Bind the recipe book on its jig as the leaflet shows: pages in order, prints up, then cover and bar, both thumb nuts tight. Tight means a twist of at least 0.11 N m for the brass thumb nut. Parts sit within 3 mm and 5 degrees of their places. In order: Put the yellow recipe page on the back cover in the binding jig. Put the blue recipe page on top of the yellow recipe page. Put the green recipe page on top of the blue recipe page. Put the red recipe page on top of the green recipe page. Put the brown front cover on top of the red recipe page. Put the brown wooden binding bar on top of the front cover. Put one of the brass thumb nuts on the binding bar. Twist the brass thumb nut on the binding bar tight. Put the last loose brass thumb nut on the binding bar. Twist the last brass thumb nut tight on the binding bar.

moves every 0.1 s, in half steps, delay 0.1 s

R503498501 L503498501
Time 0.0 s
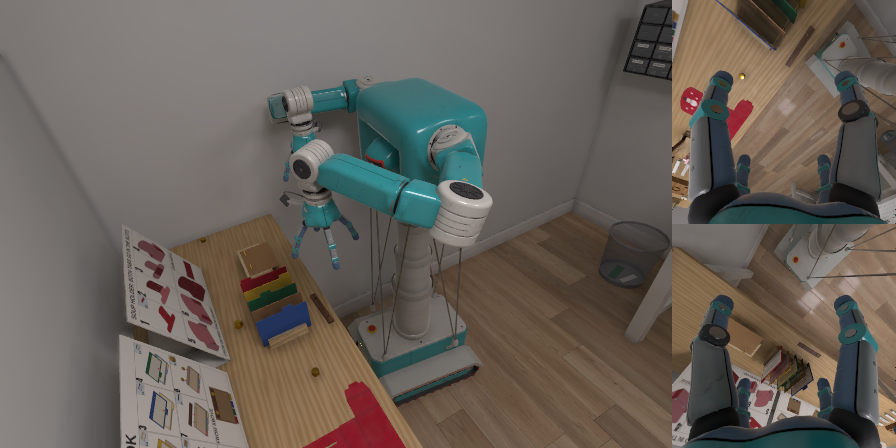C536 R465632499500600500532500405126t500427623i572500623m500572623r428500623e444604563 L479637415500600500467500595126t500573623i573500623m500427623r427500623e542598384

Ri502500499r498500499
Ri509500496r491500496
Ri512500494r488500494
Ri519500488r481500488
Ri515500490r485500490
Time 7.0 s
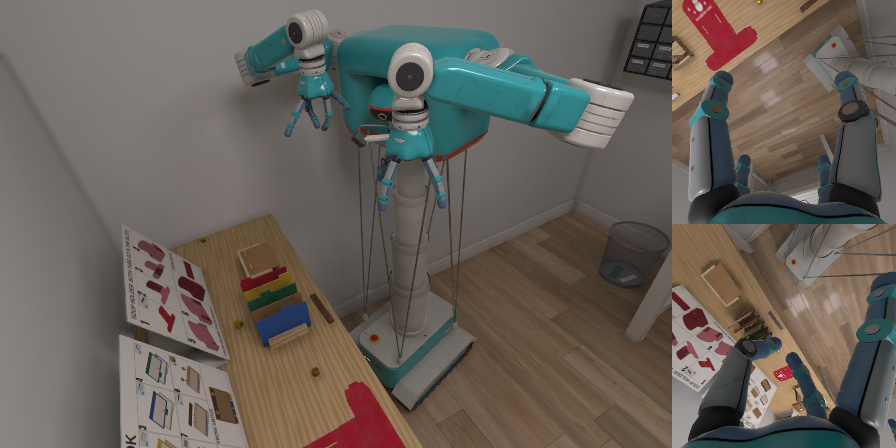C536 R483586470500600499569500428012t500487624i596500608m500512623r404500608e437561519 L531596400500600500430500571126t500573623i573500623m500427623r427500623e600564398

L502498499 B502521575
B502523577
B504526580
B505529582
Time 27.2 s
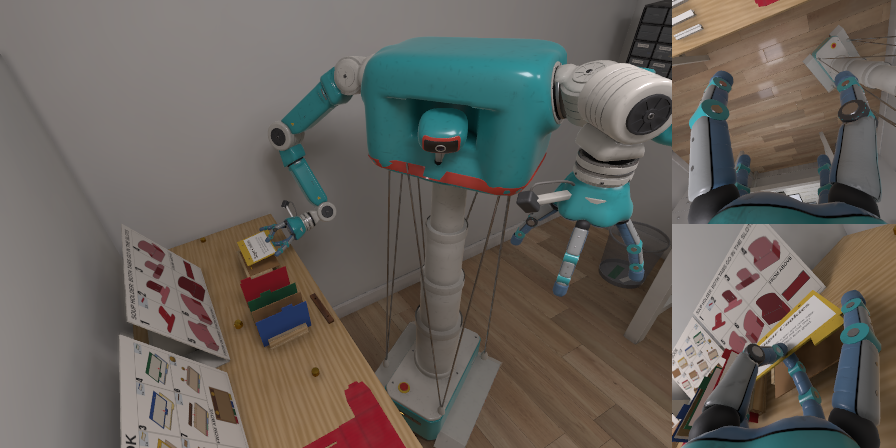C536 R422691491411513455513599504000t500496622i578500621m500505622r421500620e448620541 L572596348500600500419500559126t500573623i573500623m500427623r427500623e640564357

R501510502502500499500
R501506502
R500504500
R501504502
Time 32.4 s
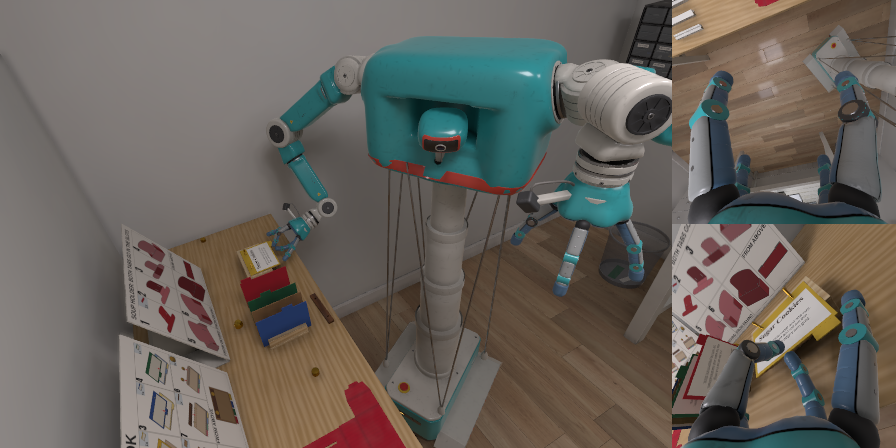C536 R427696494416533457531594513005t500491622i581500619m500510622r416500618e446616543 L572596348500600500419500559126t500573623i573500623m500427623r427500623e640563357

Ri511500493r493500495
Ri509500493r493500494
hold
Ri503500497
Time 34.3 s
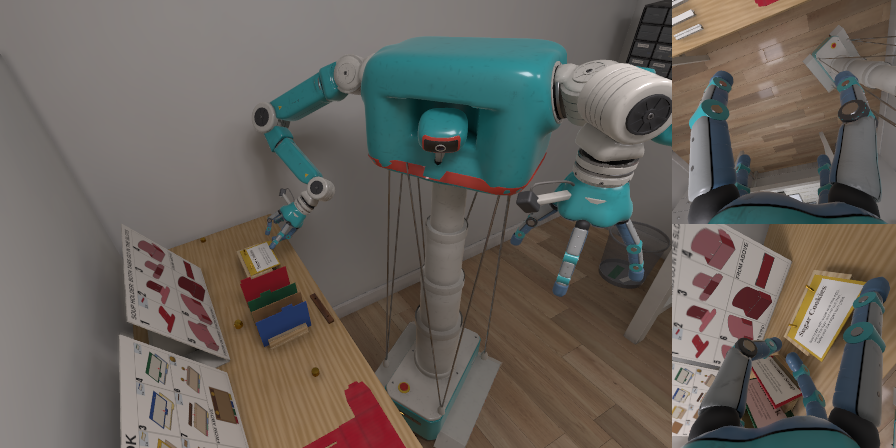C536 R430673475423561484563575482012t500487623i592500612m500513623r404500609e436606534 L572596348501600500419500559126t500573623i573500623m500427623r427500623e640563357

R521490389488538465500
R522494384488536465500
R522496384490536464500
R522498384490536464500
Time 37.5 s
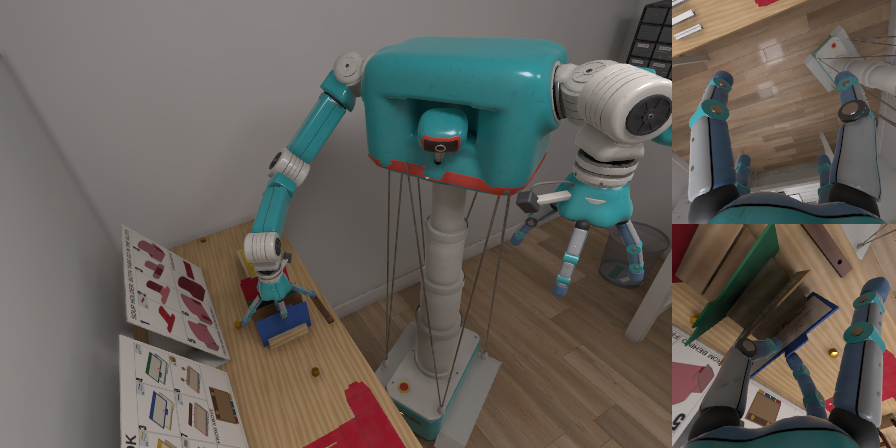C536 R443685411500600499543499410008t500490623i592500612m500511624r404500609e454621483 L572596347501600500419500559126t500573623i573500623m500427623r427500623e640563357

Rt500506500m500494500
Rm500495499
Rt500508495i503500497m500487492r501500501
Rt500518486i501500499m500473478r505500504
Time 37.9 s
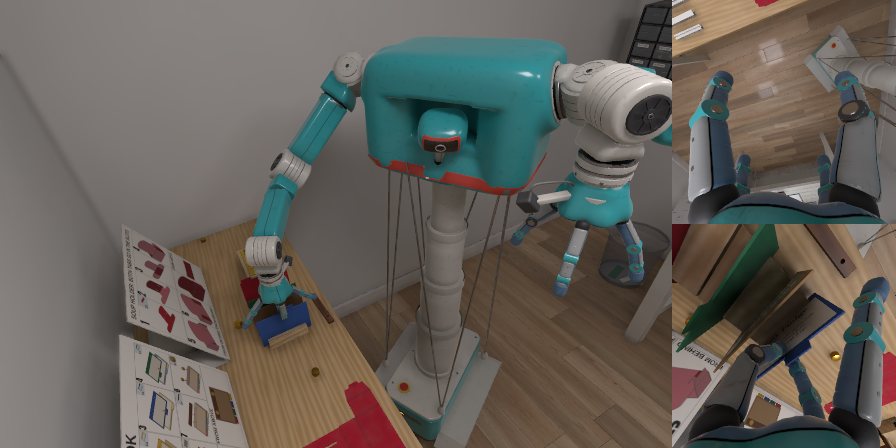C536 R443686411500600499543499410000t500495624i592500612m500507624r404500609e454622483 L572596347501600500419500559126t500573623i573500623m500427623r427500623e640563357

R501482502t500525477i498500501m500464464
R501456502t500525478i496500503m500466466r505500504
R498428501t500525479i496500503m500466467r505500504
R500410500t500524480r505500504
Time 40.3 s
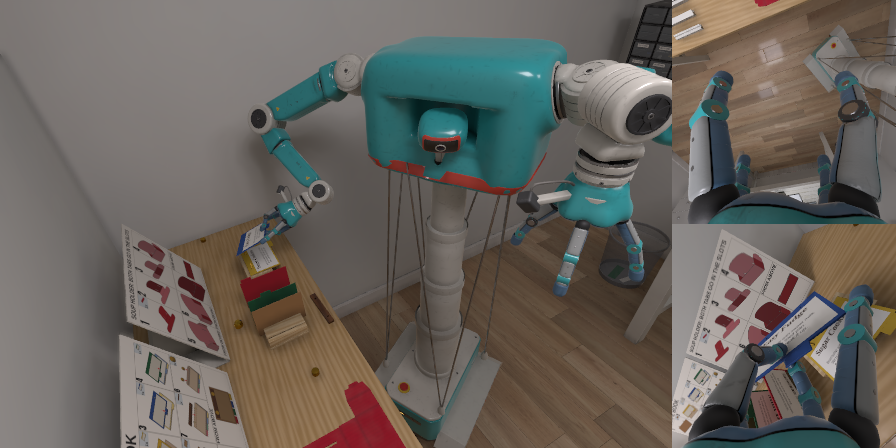C536 R423673484410534474536593493000t500496622i585500618m500505622r421500620e437606537 L572596348500600500419500559126t500573623i573500623m500427623r427500623e640563357

R495572537512470535500
R497574524507478526500
R499558512505488513500
R500528504503494505500
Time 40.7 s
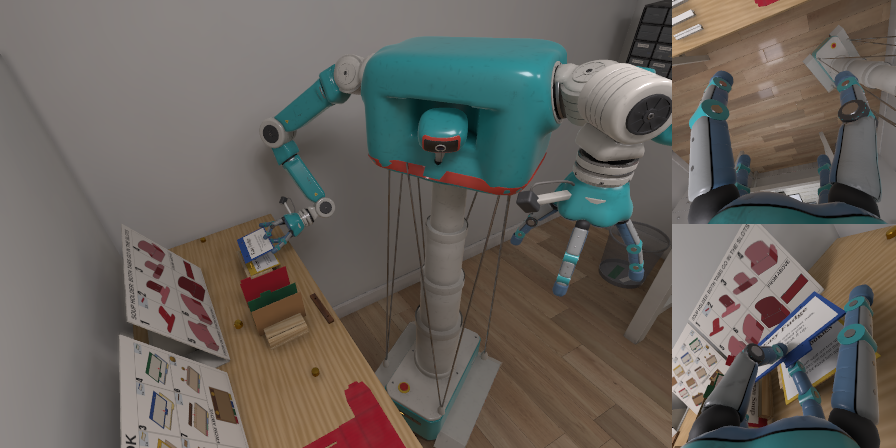C536 R422688490411516458515599505000t500496622i585500618m500505622r421500620e444617536 L572596348500600500419500559126t500573623i573500623m500427623r427500623e640564357

hold
hold
hold
hold
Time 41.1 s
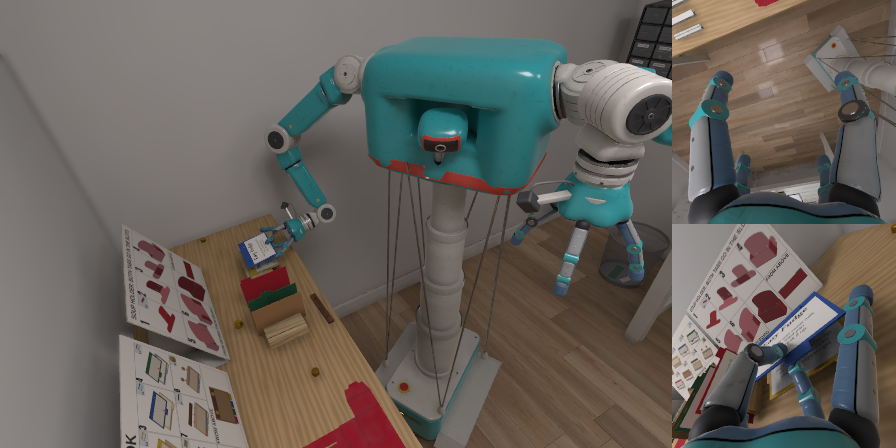C536 R421690491411515457514599507000t500496622i585500618m500505622r421500620e444618536 L572596348501600500419500559126t500573623i573500623m500427623r427500623e640563357

hold
R499498498
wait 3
R501500502
R501502502498500501500m500465466r504500502
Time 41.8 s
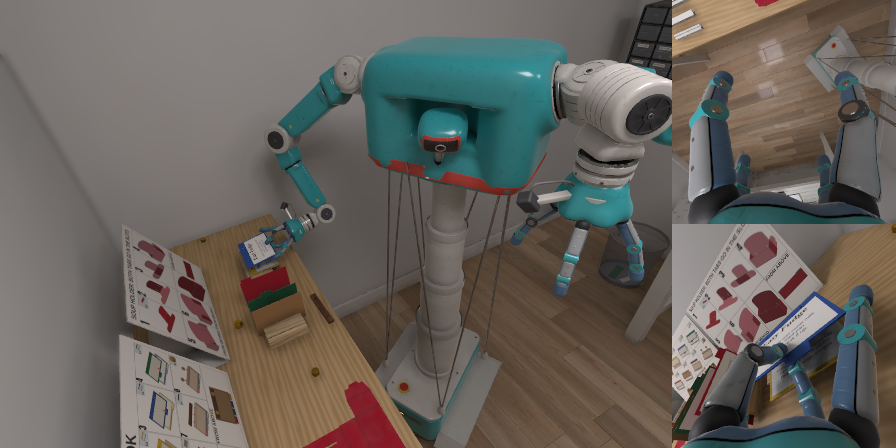C536 R421691490411515457514599506000t500496622i585500618m500505622r421500620e444618536 L572596348501600500419500559126t500573623i573500623m500427623r427500623e640563357

R501504502
R501504502e502506490
R501504502
R500504500
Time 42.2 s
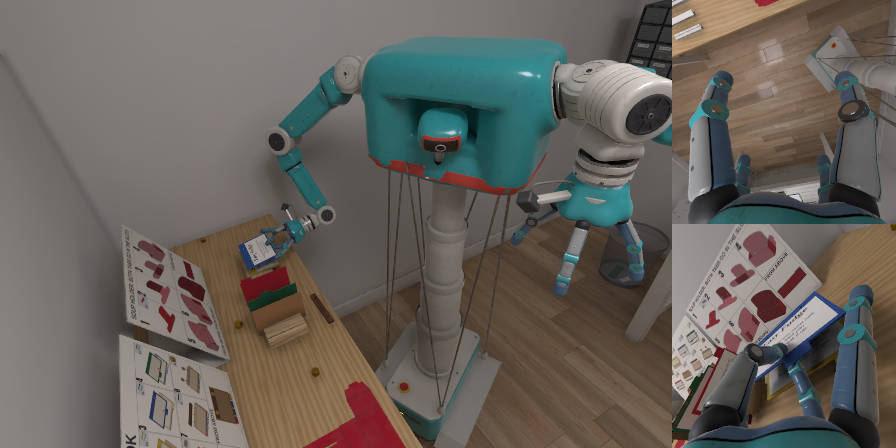C536 R421692490411514456513599506000t500496622i585500618m500505622r421500620e445619534 L572596348501600500419500559126t500573623i573500623m500427623r427500623e640563357

R501506502
R501504502
R501504502
hold
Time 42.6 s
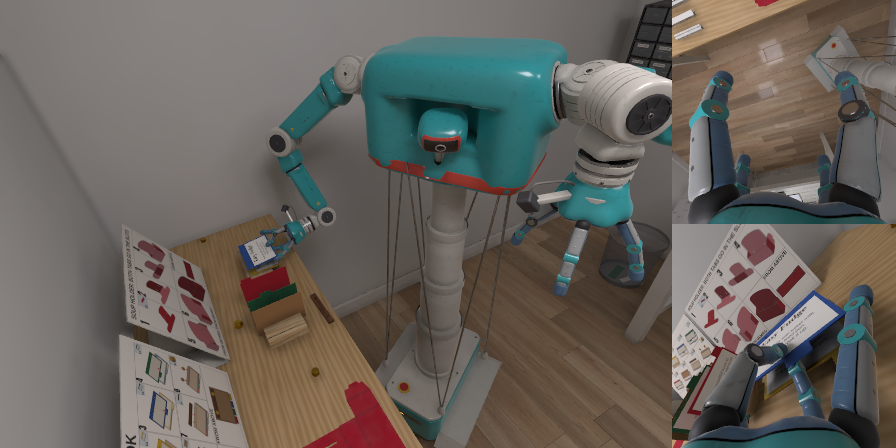C536 R421693491411515456513599506000t500496622i585500618m500505622r421500620e445620534 L572596348500600500419500559126t500573623i573500623m500427623r427500623e640563357

R500500500
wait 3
R498498501
hold
R498498501
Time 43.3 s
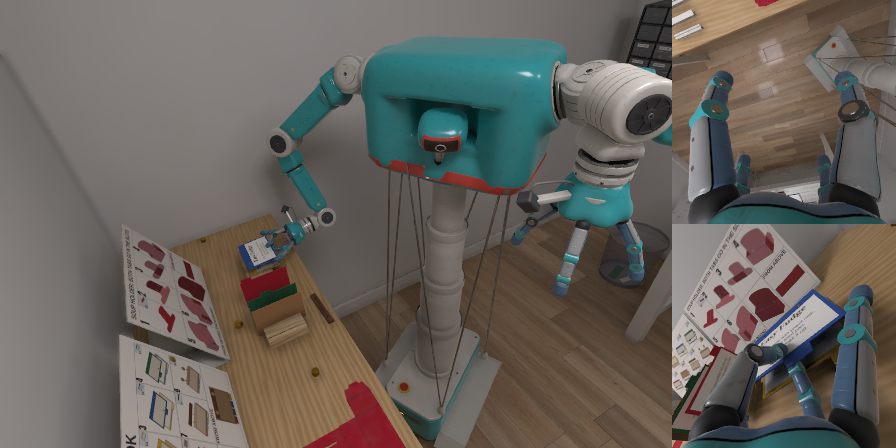C536 R421694490411515456513599506000t500496622i585500618m500505622r421500620e446620534 L572596348500600500419500559126t500573623i573500623m500427623r427500623e640563357

R499498503
R502498504
hold
R504498503
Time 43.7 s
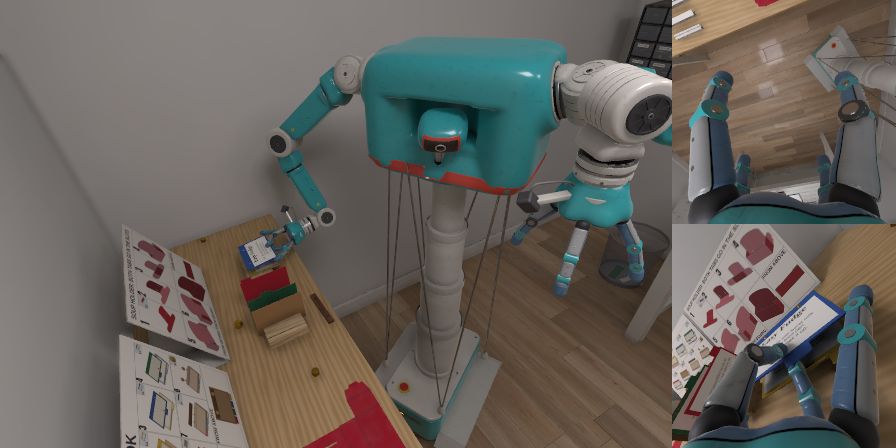C536 R421694491411515456513599506000t500496622i585500618m500505622r421500620e446620534 L572596348501600500419500559126t500573623i573500623m500427623r427500623e640563357

R504498500
hold
R501498497
hold
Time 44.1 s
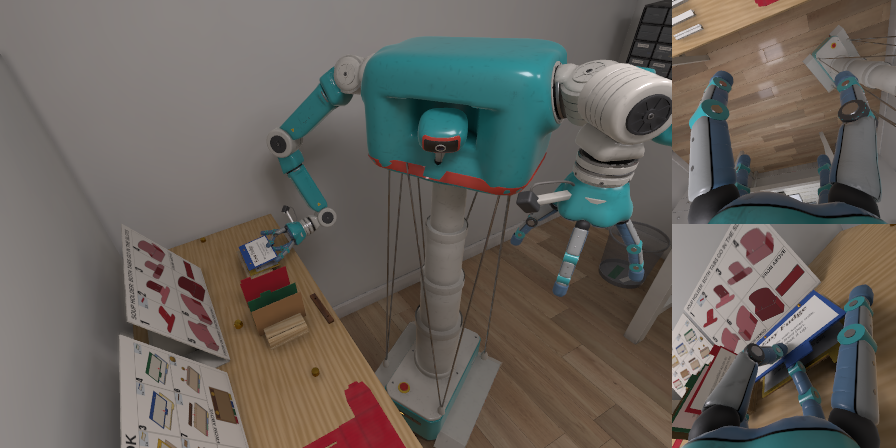C536 R421694490411515457514599506000t500496622i585500618m500505622r421500620e446621534 L572596348501600500419500559126t500573623i573500623m500427623r427500623e640563357

R499500498
R498500501
R499502503
hold
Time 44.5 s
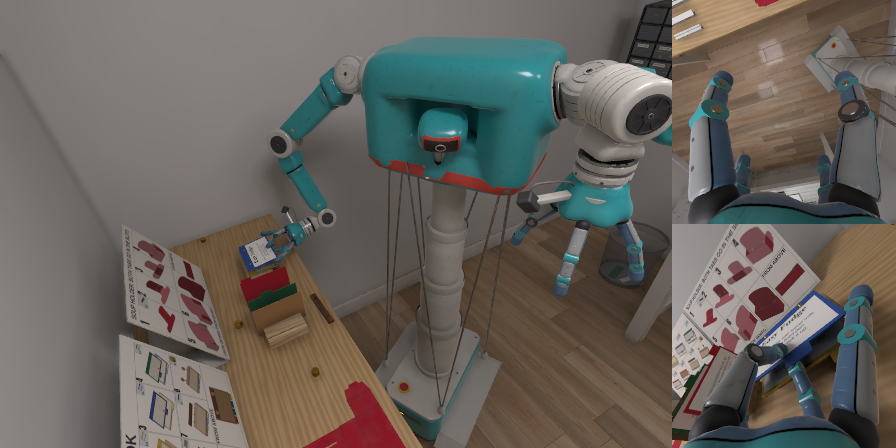C536 R421694490411515457513599506000t500496622i585500618m500505622r421500620e446621534 L572596348500600500419500559126t500573623i573500623m500427623r427500623e640563357

R501498502
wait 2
R500496500503498496500
R498494501506498490500
R498494501508498485500
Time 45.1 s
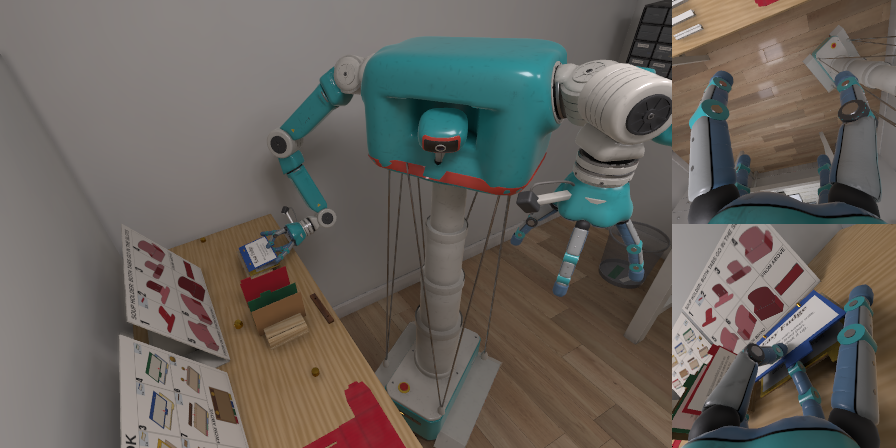C536 R421694490412517456515599507000t500496622i585500618m500505622r421500620e445619534 L572596348501600500419500559126t500573623i573500623m500427623r427500623e640563357

R497494499509500484500
R497494499508500485500
R497494499507500487500t500518487m500471476r502500501
R500496500504500491500t500507496m500489493r501500500
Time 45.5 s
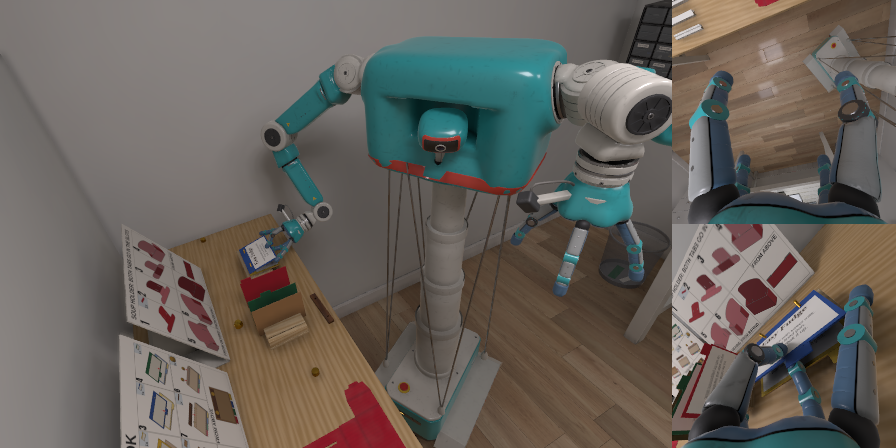C536 R420694490415530457527595513000t500496622i585500618m500505622r421500620e441613536 L572596348501600500419500559126t500573623i573500623m500427623r427500623e640563357

Rt500499500m500501500r501500500
Rt500498500m500502500r501500500
Rt500497499m500503499
Rm500502499r501500501
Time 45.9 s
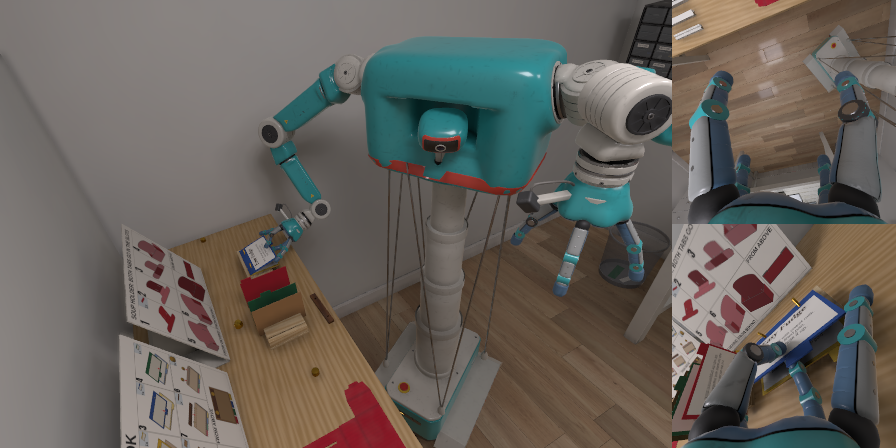C536 R420694490416533458530594514000t500494623i585500618m500507623r422500620e441613536 L572596348500600500419500559126t500573623i573500623m500427623r427500623e640563357

hold
hold
Rr500500501
R501498502r499500500
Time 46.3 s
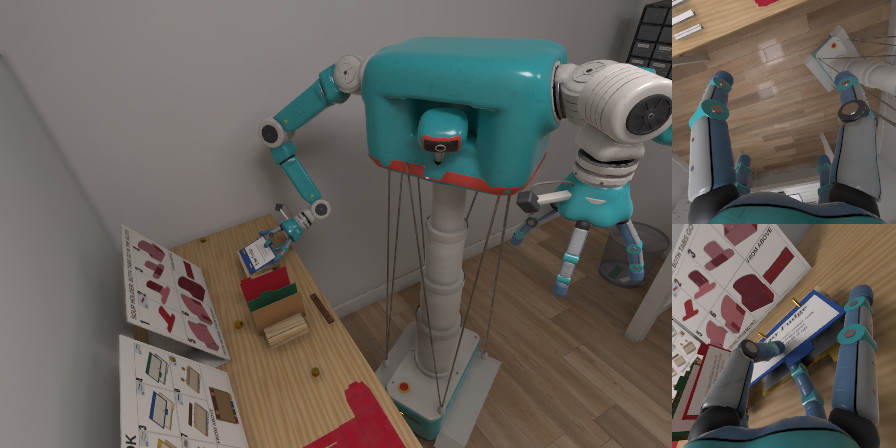C536 R420694490416533458529595514003t500492622i585500618m500509622r421500621e441613536 L572596348500600500419500559126t500573623i573500623m500427623r427500623e640563357

R504498503
R509500504r501500500
R513502507
R515504508
R516508509
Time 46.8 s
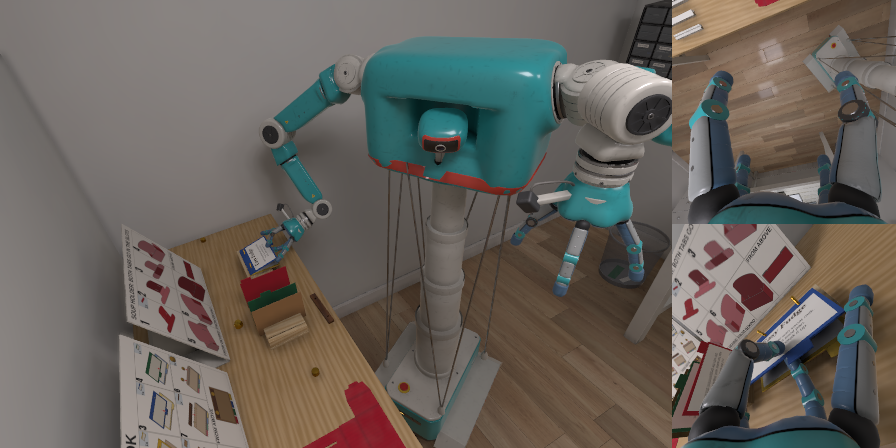C536 R422694491415533458529595514004t500492622i585500618m500509622r422500621e441614536 L572596348501600500419500559126t500573623i573500623m500427623r427500623e640563357

R518508509
R519506510
R519506510
R519506510
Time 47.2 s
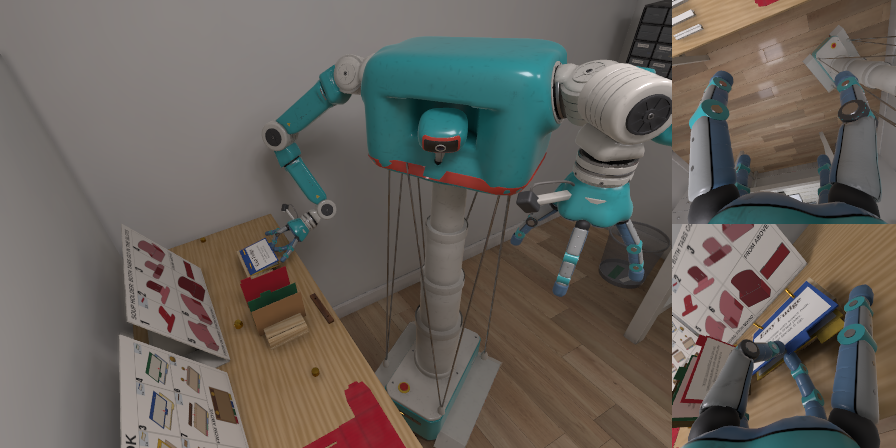C536 R426697493415533458529595514004t500492622i585500618m500509622r422500621e443616537 L572596348501600500419500559126t500573623i573500623m500427623r427500623e640563357

R518502509
R516498509t500500501i503500498r496500498
Rt500499501i505500496m500501501r489500493
Rt500498501r489500493
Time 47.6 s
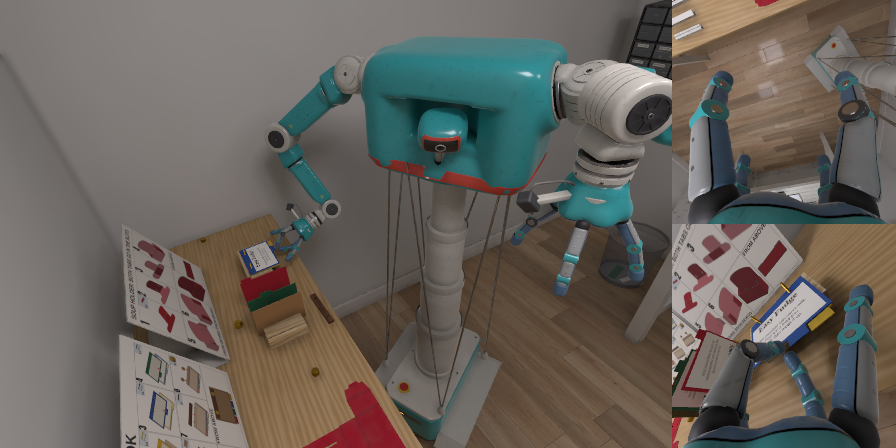C536 R430697495415533458529595514004t500492622i586500617m500509622r420500620e444618538 L572596348501600500419500559126t500573623i573500623m500427623r427500623e640563357

Ri509500493r489500492
Rr492500494
R502496499t500497500m500502500r494500495
R502486495499506494500r496500497
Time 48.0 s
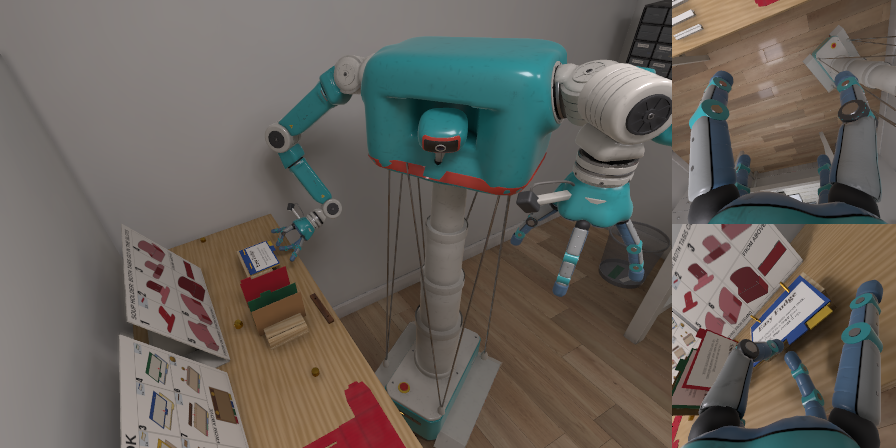C536 R430697495416533458529595514007t500490623i593500612m500510623r408500612e444618537 L572596348501600500419500559126t500573623i573500623m500427623r427500623e640563357

R501476488495514487500i503500498m500502500r497500498
R501466477491526475500
R502460465489536467500e476468488
R503454451489540463500
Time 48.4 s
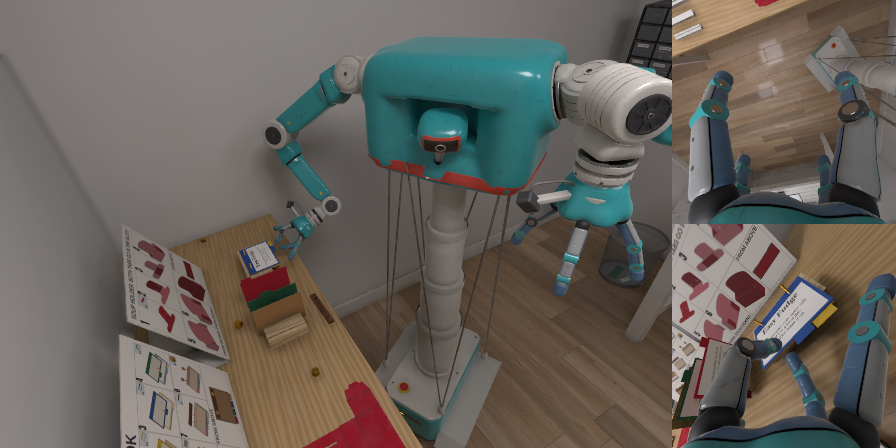C536 R430692491415543468543590505011t500487623i595500610m500512623r404500609e441612537 L572596348501600500419500559126t500573623i573500623m500427623r427500623e640563357

R502452440488542461500i502500498
R503452428487542462500
R504452418487542462500
R507454406488542461500
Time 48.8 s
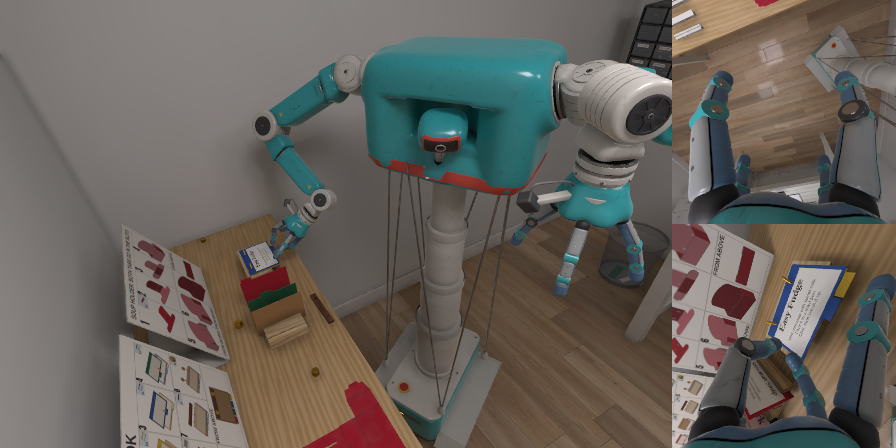C536 R431683478424564487565573479011t500487623i595500610m500512623r404500609e436607531 L572596348501600500419500559126t500573623i573500623m500427623r427500623e640563357

R507456397488542461500
R508462392488542461500
R507468394488542461500
R508478403487540459500e504502430
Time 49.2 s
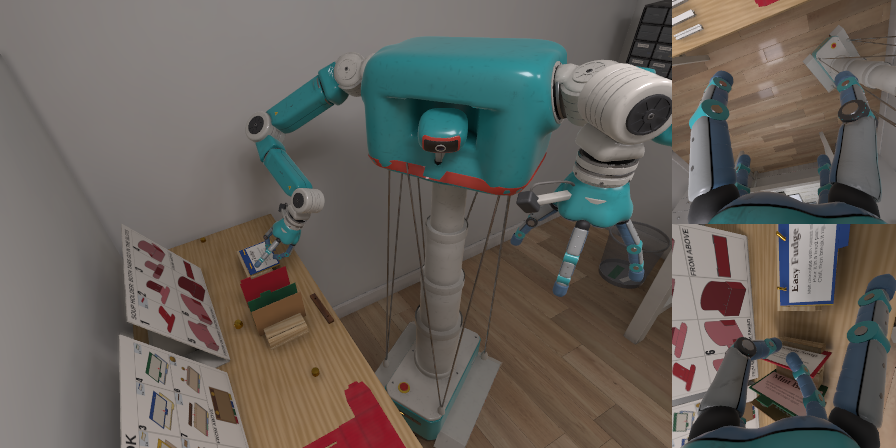C536 R432675455444583501572549451011t500487623i595500610m500512623r404500609e435608515 L572596347500600500419500559126t500573623i573500623m500427623r427500623e640563357

R506488413486540460500
R504496426487542462500
R504502439488542461500
R502506452487540462500
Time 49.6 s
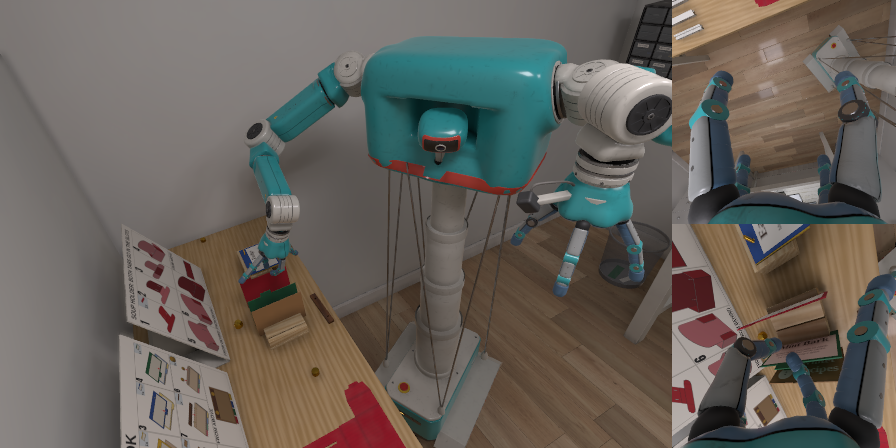C536 R434673437472596505563523426011t500487623i595500610m500512623r404500609e437609504 L572596347500600500419500559126t500573623i573500623m500427623r427500623e640563357

R501508463488538464500
R501508477490530472500
R501506486492520481500
R500504496497510490500
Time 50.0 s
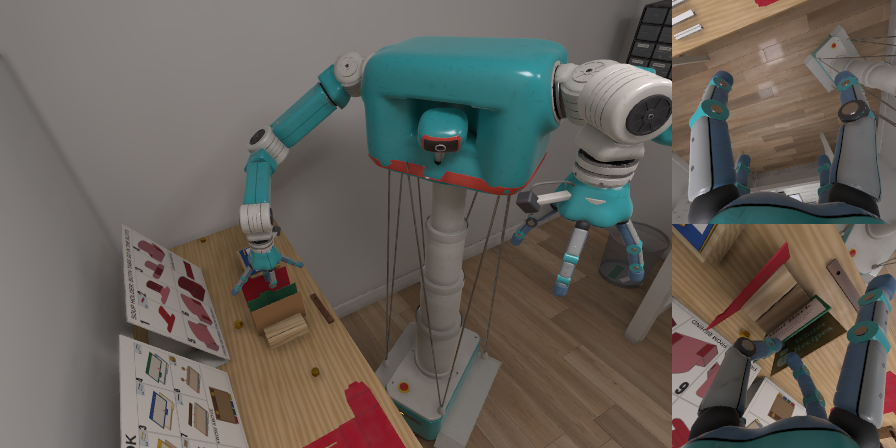C536 R435676430496600501546502411011t500487623i595500610m500512623r404500609e439612501 L572596347501600500419500559126t500573623i573500623m500427623r427500623e640563357

hold
hold
hold
hold
hold
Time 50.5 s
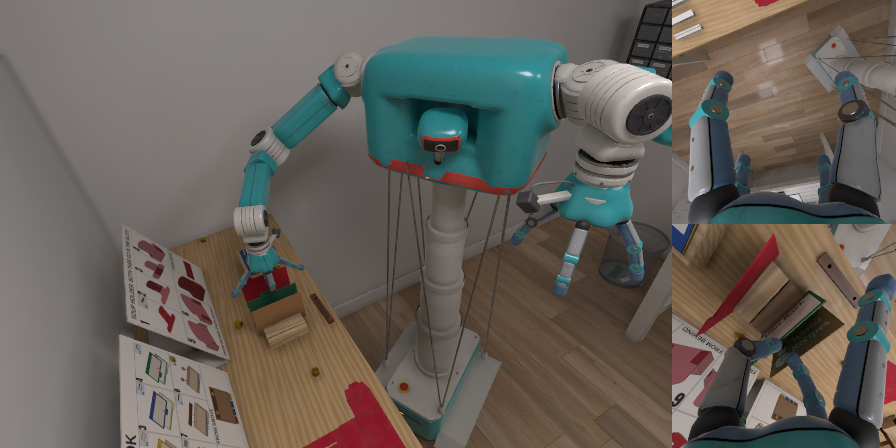C536 R435676429499600500543500410011t500487623i595500610m500512623r404500609e439612501 L572596347501600500419500559126t500573623i573500623m500427623r427500623e640563357

R502496504
hold
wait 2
R500514500
R498528501499502498500
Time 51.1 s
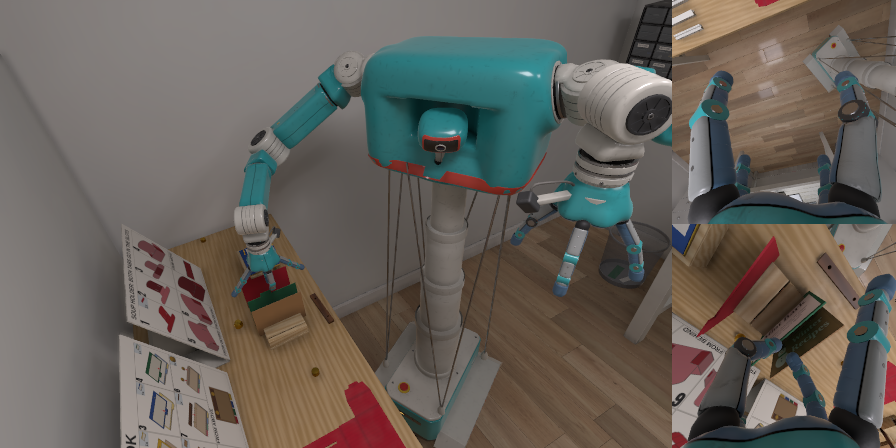C536 R435676429499600500543500410011t500487623i595500610m500512623r404500609e440612501 L572596347501600500419500559126t500573623i573500623m500427623r427500623e640563357

R498534501
R498532501t500503501m500496500
R501526502t500504501m500495500
R502516504t500505500m500495500
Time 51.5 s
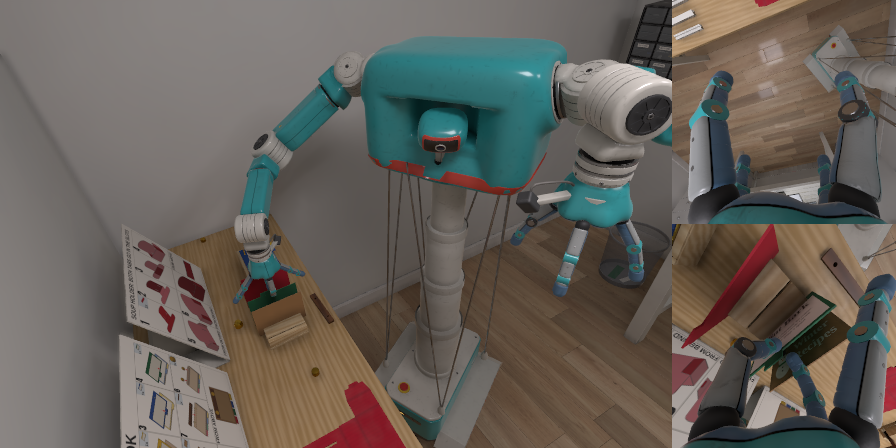C536 R434684429500600500543500410009t500489623i595500610m500511623r404500609e442615500 L572596347501600500419500559126t500573623i573500623m500427623r427500623e640563357

R501506502t500506500m500494500
Rt500506500m500494500
Rt500502499i501500499m500497499
Rt500511492i500500499m500483488r501500501
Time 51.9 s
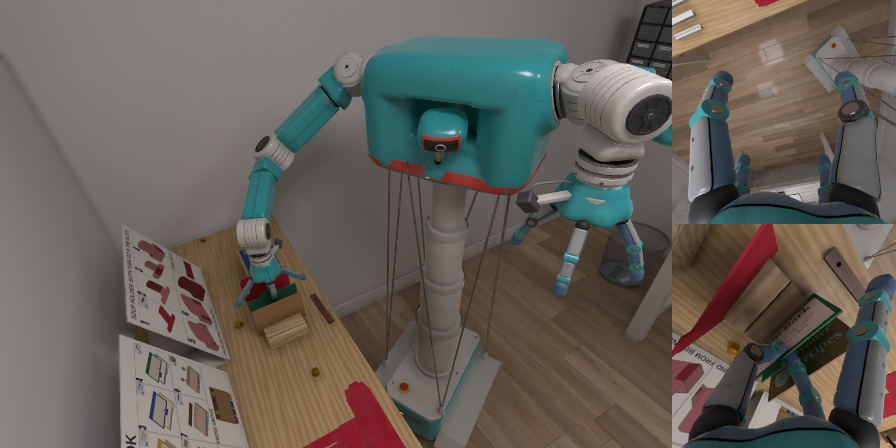C536 R434685429500600500543500410000t500494624i595500610m500507625r404500609e442616500 L572596348501600500419500559126t500573623i573500623m500427623r427500623e640563357

R501494502t500520484i498500502m500470474r504500503
R501468502t500526478i496500503m500465465r506500505
R499438503498498501500t500525479i495500504
R500418504501494506500i495500504r505500504
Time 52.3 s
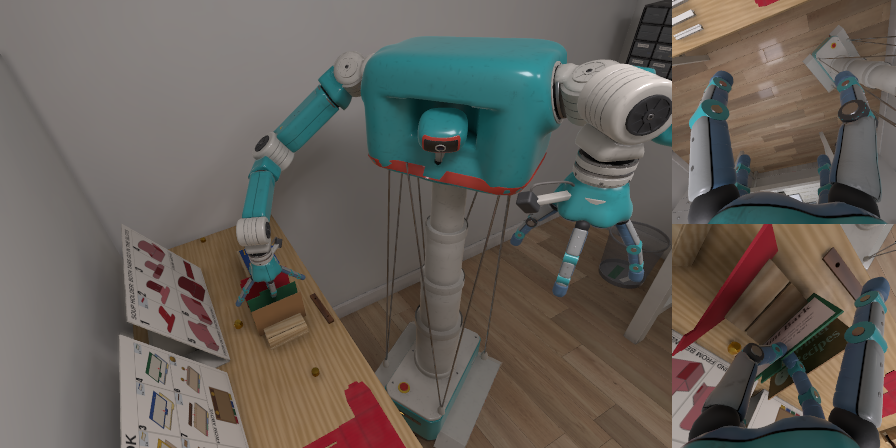C536 R434681429500600499543500410000t500496622i591500613m500504622r408500612e440613501 L572596347501600500419500559126t500573623i573500623m500427623r427500623e640563357

R500410509505488513500t500524480i494500504r505500504
R498406517509478525500i496500503r506500504
R496410527511468533500
R495418537512464536500i498500501
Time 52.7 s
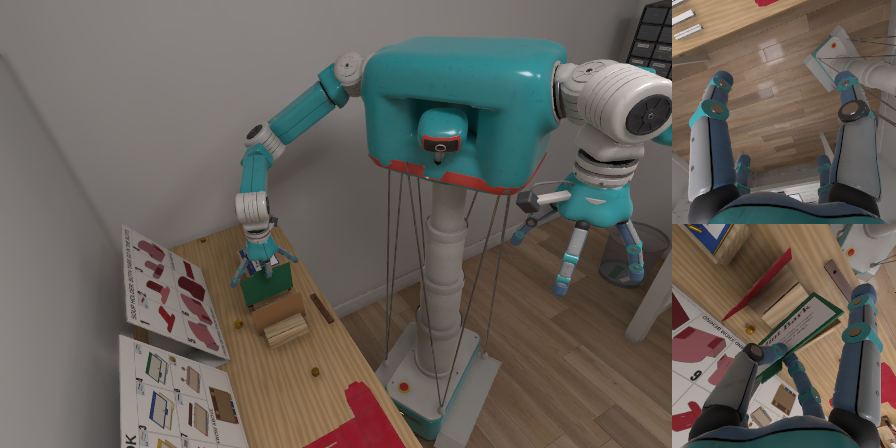C536 R434663432486599503553510416000t500496622i585500617m500504622r414500617e435604503 L572596347501600500419500559126t500573623i573500623m500427623r427500623e640563357

R493430547513464538500i499500500r503500502
R492452558513466538500r504500502
R490474566513466538500i497500501
R488496576513464538500i495500503
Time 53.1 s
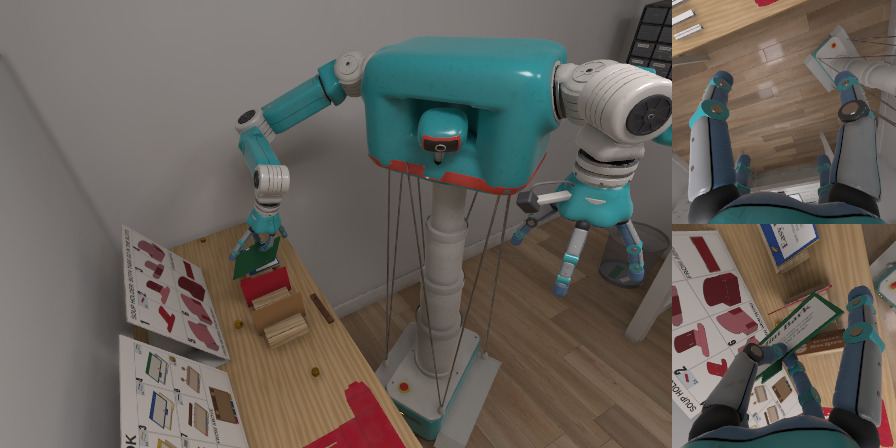C536 R431650443457590505567535434000t500496622i584500618m500504622r419500619e430597510 L572596347501600500419500559126t500573623i573500623m500427623r427500623e640563357

R486510584513464538500i494500503r503500501
R485524587513464538500
R483534588513464538500i497500501r504500502
R483542588512466536500i497500501r504500502
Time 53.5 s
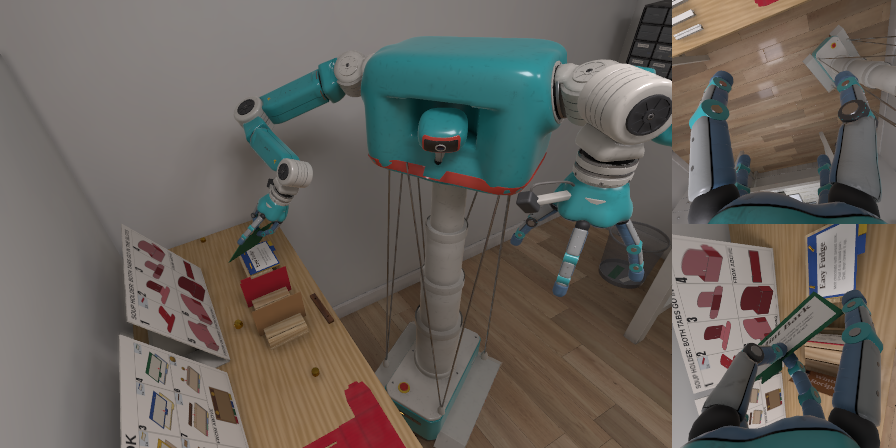C536 R427653460433574499568560458000t500496622i578500621m500504622r421500620e430594524 L572596348501600500419500559126t500573623i573500623m500427623r427500623e640563357

R485548587511466537500
R486554580512464539500
R488558572512464539500
R490562562512464539500
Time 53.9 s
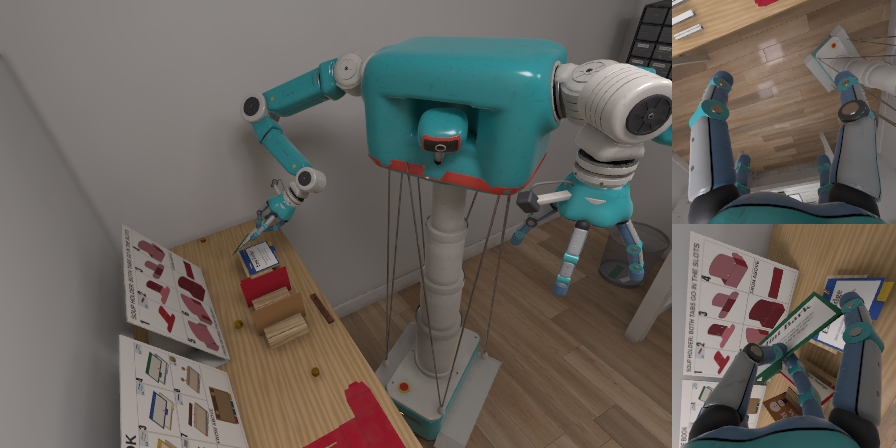C536 R424664478417553485555581481000t500496622i577500621m500504622r421500620e433597536 L572596348500600500419500559126t500573623i573500623m500427623r427500623e640563357

R492564554512464539500
R494566544511464537500
R495566534512466535500e522552495
R498566522509474529500e524554485
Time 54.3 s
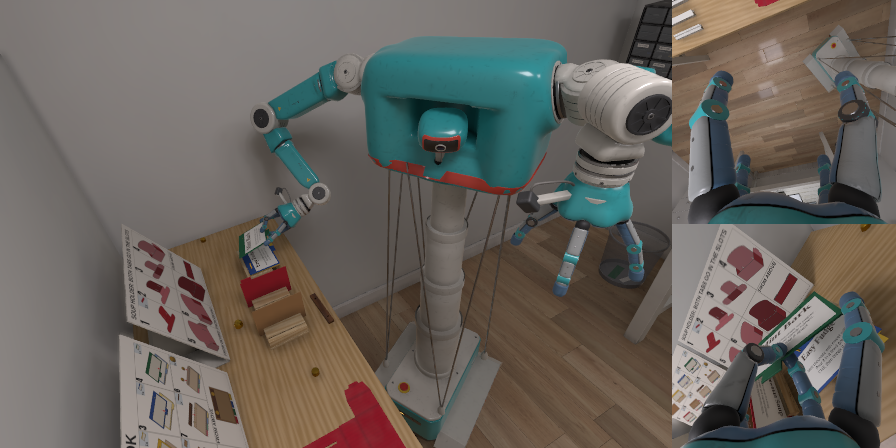C536 R421679488411531466532595502000t500496622i577500621m500504622r421500620e438607539 L572596348500600500419500559126t500573623i573500623m500427623r427500623e640564357

R499560512506482520500
R501536506503490510500
R502512504
hold
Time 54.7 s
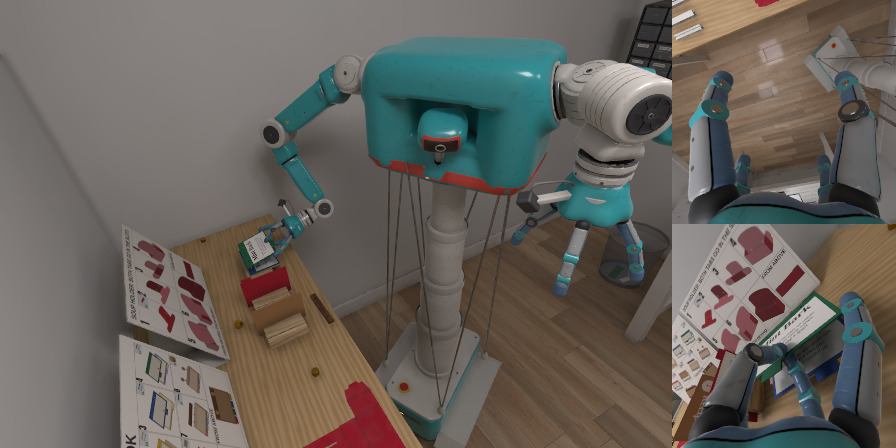C536 R421689490412521457519598509000t500496622i577500621m500504622r421500620e442614537 L572596348500600500419500559126t500573623i573500623m500427623r427500623e640563357

hold
R500496500
hold
R498496501
hold
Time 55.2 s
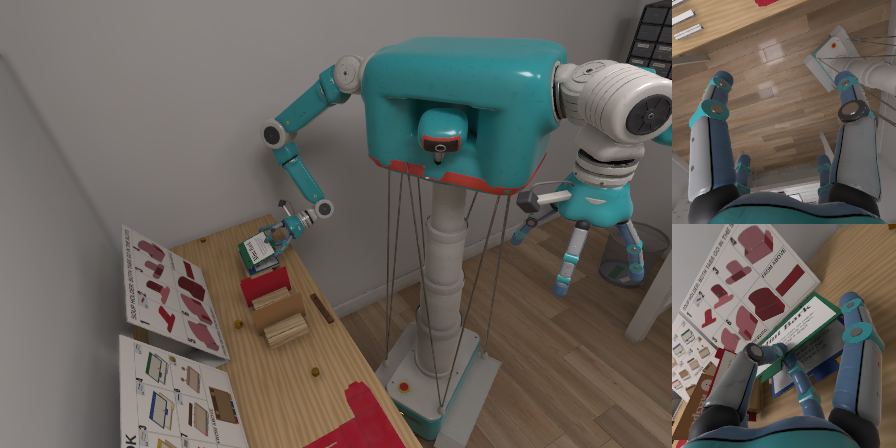C536 R421689491412522457520598509000t500496622i577500621m500504622r421500620e442614537 L572596348501600500419500559126t500573623i573500623m500427623r427500623e640563357

hold
R500498500
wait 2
R503500501
R503502501498500501500
R501504502496498502500
R502506504
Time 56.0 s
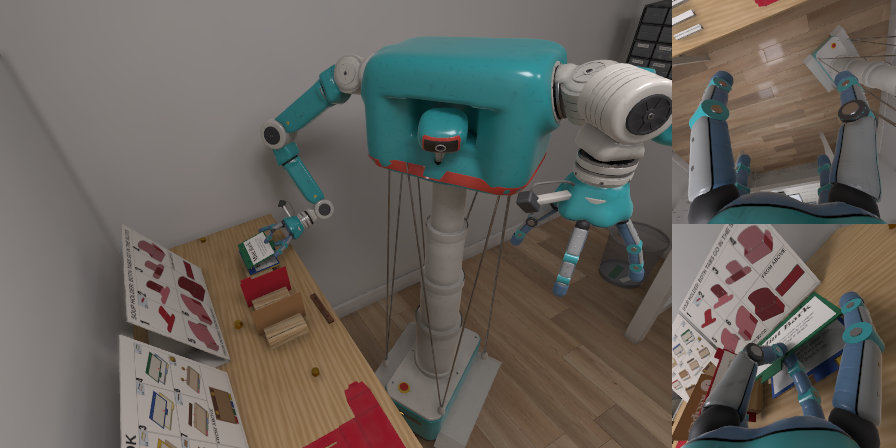C536 R421689490412521457519598508000t500496622i577500621m500504622r421500620e442615536 L572596348500600500419500559126t500573623i573500623m500427623r427500623e640563357

R502506504
R501506502
R501504502
R501504502
